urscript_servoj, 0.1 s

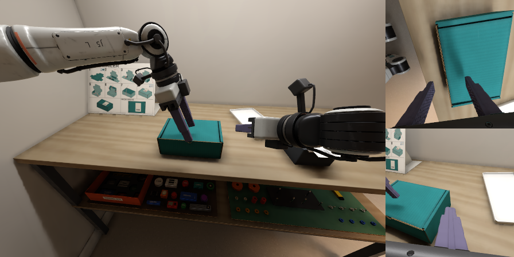R joints 131 53 -123 132 -131 46 93, 533 -126 123, 79 33 -52, 26 -94 -20, 0. L joints 119 25 -104 80 -55 77 -40, 513 44 121, 6 -31 -95, 100 -3 7, 66. Torso joints 196. Base. Head 4 34. Camera 159 7 364, 83 6 -55, 7 -100 0
servoj([2.2882, 0.9219, -2.1489, 2.2963, -2.2874, 0.8029, 1.6144]) # right
rq_move(255) # right
servoj([2.0842, 0.4289, -1.8174, 1.3986, -0.9638, 1.3457, -0.6974]) # left
rq_move(123) # left
set_torso([0.196])
set_base([0.000, 0.000, 0.0000])
set_head([0.0743, 0.5876])

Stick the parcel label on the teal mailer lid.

servoj([2.3130, 1.2081, -2.1410, 2.3248, -2.0073, 0.7221, 1.4369]) # right
rq_move(229) # right
servoj([2.0858, 0.4320, -1.8200, 1.3514, -0.9794, 1.3662, -0.7434]) # left
rq_move(192) # left
set_base([0.000, 0.000, 0.0003])
